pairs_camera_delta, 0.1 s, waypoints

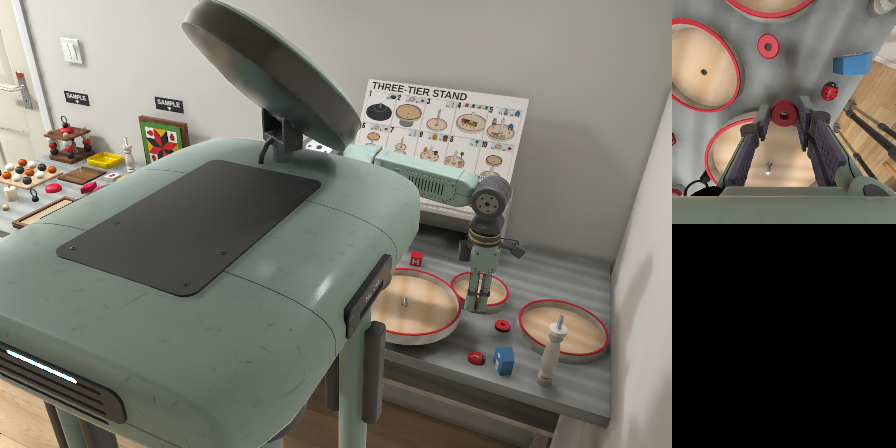R 304 160 1179, -1 87 49, -9 49 -87, 34. Base. Camera 816, 1 -87 -49

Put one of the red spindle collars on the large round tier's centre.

position x=-66 y=-18 z=+14 rotation rx=-0.3 ry=-2.4 rz=-0.6 grip=-3
